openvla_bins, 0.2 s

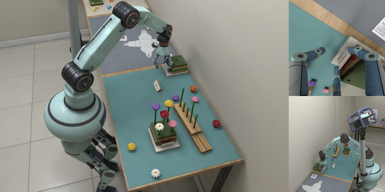R 125 -200 1632, 3 76 65, 96 -20 18, 68, tips 0 -42 146, 36 21 146, -36 21 147. Base. Camera 1944, -1 -69 -72

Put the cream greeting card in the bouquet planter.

128 128 128 128 128 128 96 128 128 128 128 128 128 128 128 128 128 128 128
